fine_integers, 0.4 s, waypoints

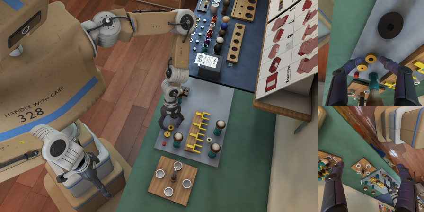R 325 1 273, 6 21 -98, -97 25 0, 126, tips 0 -74 146, 0 74 147. L 260 406 27, 21 -11 -97, 47 88 0, 40, tips 0 28 146, 0 -28 147. Base. Camera 661 -63 1151, -39 38 -84, 66 75 2
32508,126,27271,-18134,23387,1979,12610,0,-7445,14609,0,7370,14671,25986,40573,2735,7012,28182,-834,3982,0,2843,14590,0,-2799,14655,0,0,0

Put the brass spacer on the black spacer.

32490,131,27278,-18133,23388,1980,12610,0,-7436,14613,0,7360,14675,25962,40584,2588,7006,28173,-831,3002,0,2343,14590,0,-2299,14655,18,4,-1
